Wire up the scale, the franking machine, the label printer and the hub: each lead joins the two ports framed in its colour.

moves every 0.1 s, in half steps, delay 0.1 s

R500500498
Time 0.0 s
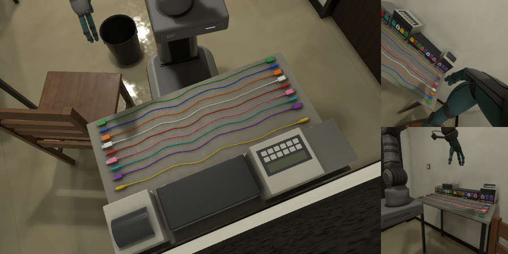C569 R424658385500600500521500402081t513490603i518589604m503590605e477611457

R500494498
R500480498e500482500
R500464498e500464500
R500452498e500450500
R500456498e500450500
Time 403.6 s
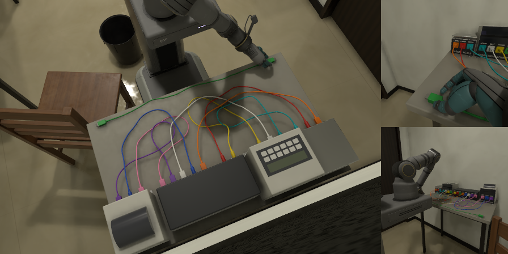C569 R561738402564574522532500405010t512523605i513555605m506536562e485640390

hold
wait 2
Rt499503500i500498500
Rt499505500i500496500
Rt499506500
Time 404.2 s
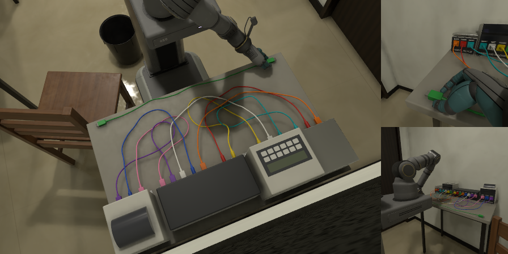C569 R561739402564574522532500405009t514524605i513555605m506536562e486642389

Rt499506500i500495500
Rt499503499i500498499
Rt499506497i501494498m500500499
Rt499510496i501490497m500500497
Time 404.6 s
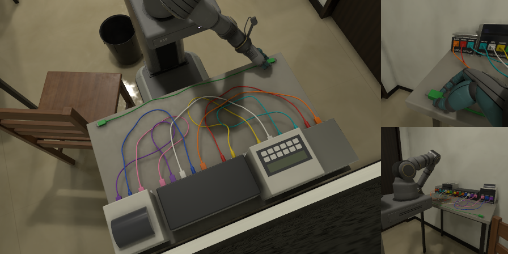C569 R561739402564574521532500405005t514527605i513553605m506536562e486642389

Rt499511496i501490497
Rm500500497
Rt500510497m500500497
hold
hold
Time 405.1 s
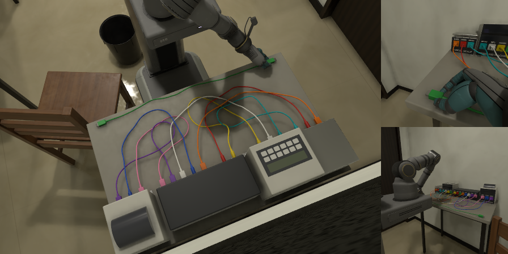C569 R561739402564574521532500405004t514528604i513552605m506536558e486642389

R501492492500504500500t501517494i503483493m500500497
R502478484500506500500t503527488i505474487
R508458471498514500500t503525489i505476489
R510442459500520500500t502518494i503483494m500501498
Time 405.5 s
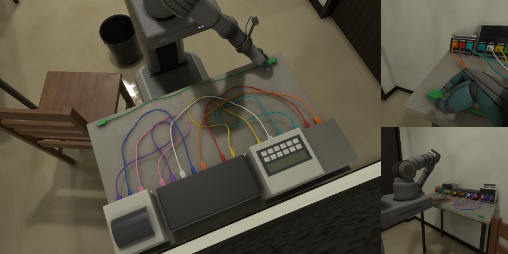C569 R562736400565574519529499404003t514528604i513551605m506536554e486639390

R512428443500530500500t501512496i502488496
R512422429500538500500
R511434421500544500500m500501499
R508452418500546502500
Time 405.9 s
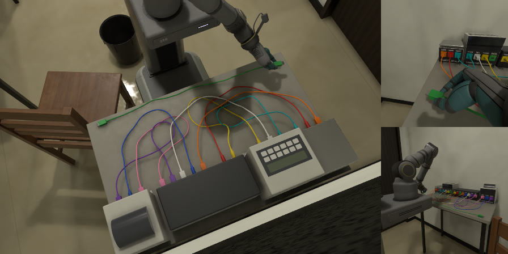C569 R564724388567574505508499400004t514528604i513552605m506538553e484629396

R504472418500548502500
R500486417500548502500e514510500
R498494417500548500500
R498496417500548500500
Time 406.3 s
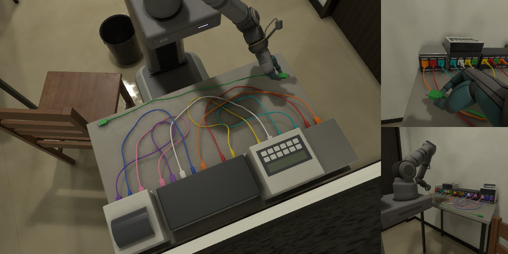C569 R565720373565575486479500402005t514528604i513552605m506538552e486629397

R496494417500548500500
R491496420500546502500
R479498420500546502500
R465502420500546502500
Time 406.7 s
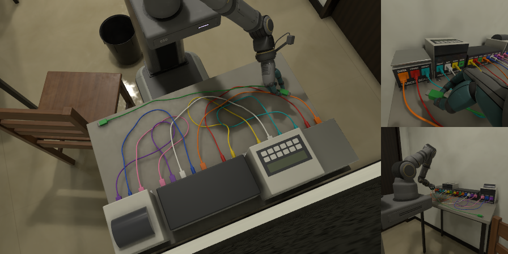C569 R563720358558575468452500412005t514528604i513552605m506538552e490633396

R449504420500548500500
R432506422500548500500
R416508423500548500500
R406512424500546500500e477518478
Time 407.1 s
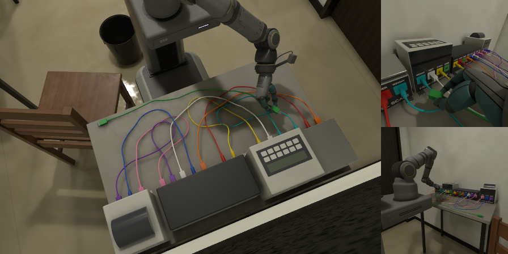C569 R552721343546575453429500430005t514528604i513552605m506538552e489636394

R406518422500546500500
R415524419502546500500
R436526424502542500500
R457526433500534502500
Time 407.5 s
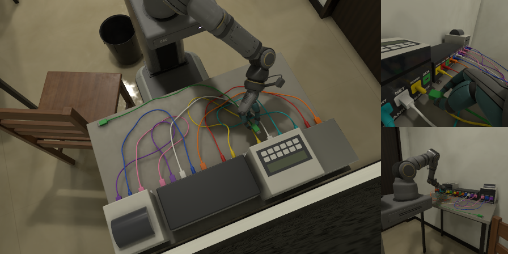C569 R537725329531576443412500452005t514528604i513552605m506538552e487642390

R477520450500524502500
R489516464500516500500
R493508481
R497504492500504500500
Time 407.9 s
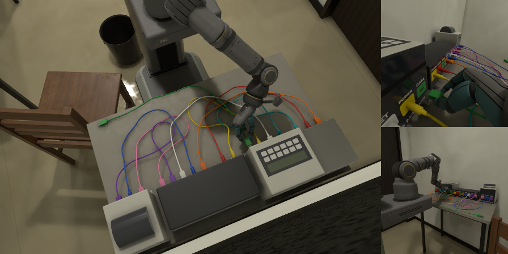C569 R533728321524576440407500463005t514528604i513552605m506538552e489648388

hold
R500498500
hold
hold
hold
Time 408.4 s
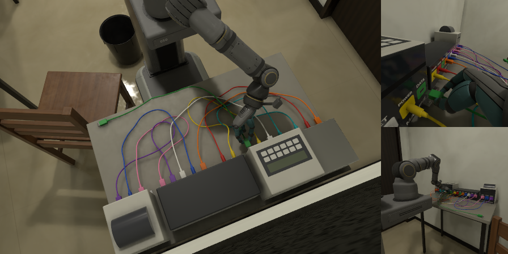C569 R533728321523576439407500464005t514528604i513552605m506538552e489648388

R501498492t501511497i502488496
R502498484500502500500t501510497i502489496
R505500482
R504500484500502500500i501490497
R504500488t501510497i501491497
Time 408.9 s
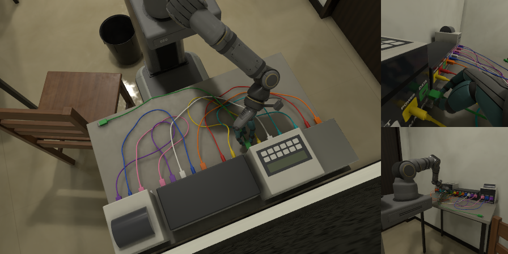C569 R534728319523576439406499465005t514527604i513552605m506538552e490650388

R503498492500502500500
R503498492498506500500t501509497
R505498493498510500500t502511496i502488496
Rt502513496i502486496
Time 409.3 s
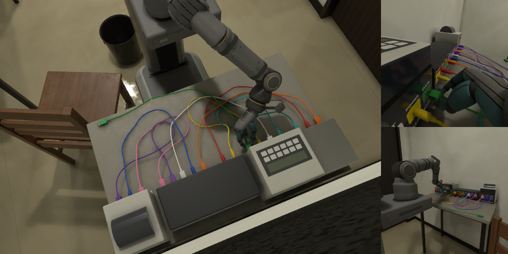C569 R535728318522576439406499466005t513528604i513552605m506538552e491651388

R503500494t503515495i503484494
R501500494500502500500t503517494i503482493
Rt504519493i504480492
Rt504520493
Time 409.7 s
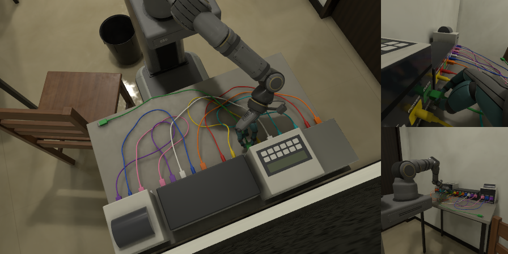C569 R535728317519576438405499470004t513528604i513552605m506538552e492653388

Ri502480491
Rt506517493
R502500498t507514495
R499502504t505513495i490490496
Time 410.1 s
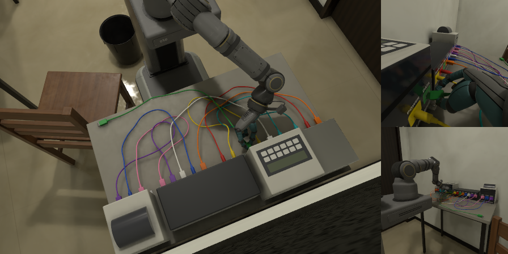C569 R535728317519576438405499470000t510531603i526549604m506538552e492653388

R497500510t504512496
R494500513t505510497i491491497
Rt505505499i496493498
R495498505t505504499i498494498
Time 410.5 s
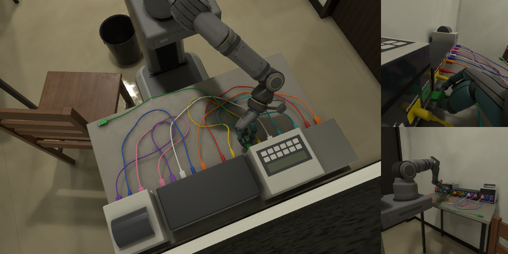C569 R534728319519576438405499470004t509529604i515553606m506538552e492652388

Rm500499501
Rt502506498
Rt501506498m500500502
hold
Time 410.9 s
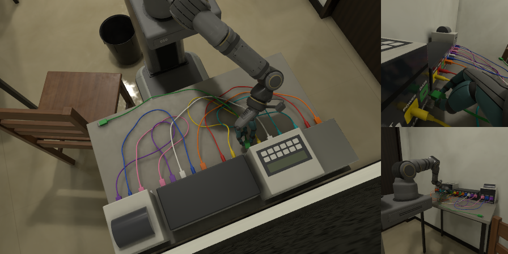C569 R534728319519576438405499470005t512527604i513553605m506537553e491651388

hold
Rt500506499
R500500502
hold
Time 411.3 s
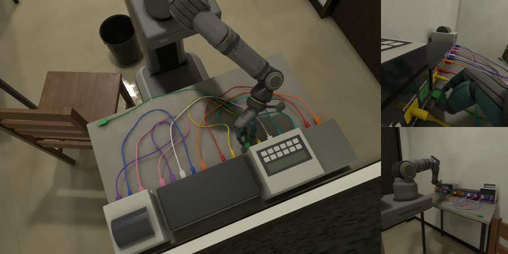C569 R534728319519576438405499470006t511527604i513553605m506538554e491651388

hold
hold
R497500493499498494500t500506498
R498500488500494488500t500509497i502491498
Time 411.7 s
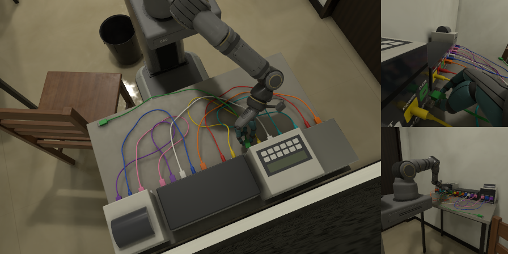C569 R534728320519576438405499470006t510527604i513553605m506538554e492651388

R498500486500494488500t500510497i502491497m500500499
R500498486i502490497
R503498490500500498500
R503498492500502500500m500500499
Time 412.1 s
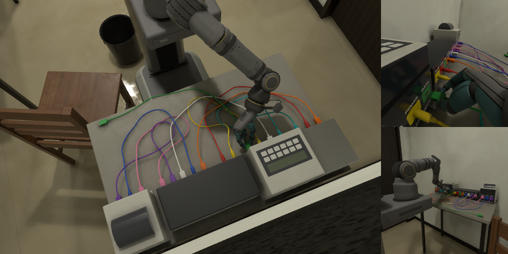C569 R534728317525574438406505467004t508528604i514552605m506538554e489651387

R505500493500506500500t503509497
R505500493500510500500
Rt504512497i501489497
Rt504513496i501487496
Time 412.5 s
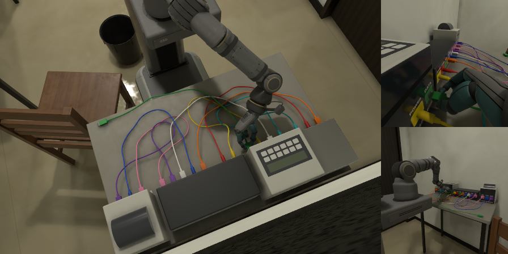C569 R535728317522574437404505471004t507528603i514553605m506538553e491653388

Rt506515495i502484494
Rt506517494i503482493
Rt506519493i503480492
hold
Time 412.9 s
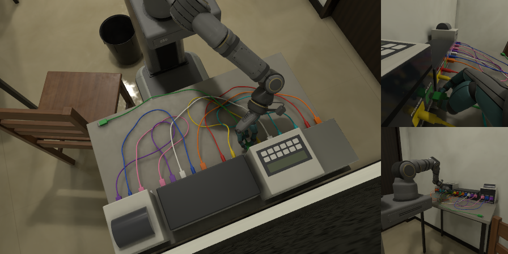C569 R535728317522574437404505472003t507529603i514552605m506538553e492653388

Rt507518493
R498500500t507517494i503483493
R497500504t507515495i503484494
R495500509i503485495
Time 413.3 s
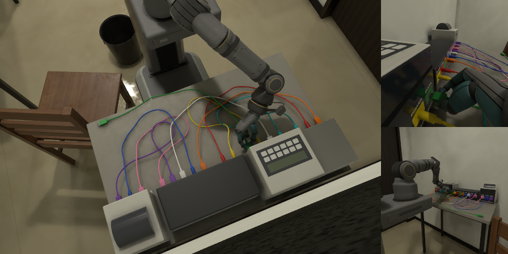C569 R535728317522574437404505472003t507529603i513552605m506538553e491653388

R494500511t506512496i502488496
R495500509t504507498i500493498
Rt504505499i500495499
Rt503506499m500500501
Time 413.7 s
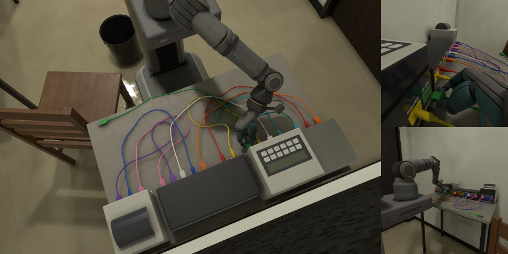C569 R535728318522574437404505472005t509528604i513553605m506538553e491651388

R498498500
Rt501506498
hold
hold
